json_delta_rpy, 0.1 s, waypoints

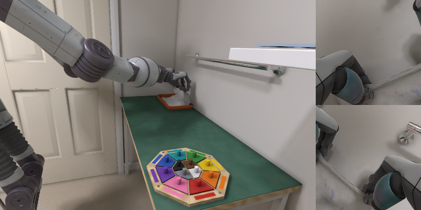R 959 79 871, 57 11 -81, 80 14 58, 0, tips 19 50 153, 35 57 153, 6 64 156. L 976 266 868, 58 1 -81, -81 -3 -58, 0, tips 21 -49 153, 27 -67 156, 6 -57 152. Base. Camera 355 -900 1128, 37 87 -31, 92 -38 3

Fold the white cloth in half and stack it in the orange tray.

{"right": {"position": {"x": -10.7, "y": -0.5, "z": -19.8}, "rotation": {"roll": -0.1, "pitch": 0.0, "yaw": 0.0}, "thumb": {"thumb_x": 4.9, "thumb_y": 24.8, "thumb_z": -9.7}, "index": {"index_x": -6.2, "index_y": -13.4, "index_z": -6.2}, "middle": {"middle_x": 0.6, "middle_y": -12.2, "middle_z": -6.5}}, "left": {"position": {"x": -11.4, "y": 3.2, "z": -19.6}, "rotation": {"roll": 0.1, "pitch": 0.0, "yaw": 0.1}, "thumb": {"thumb_x": 3.4, "thumb_y": -27.9, "thumb_z": -12.0}, "index": {"index_x": 1.2, "index_y": 20.6, "index_z": -8.3}, "middle": {"middle_x": 0.8, "middle_y": 5.0, "middle_z": -2.9}}, "base": {"forward": 0.4, "left": -0.6, "turn_left": 0.0}}
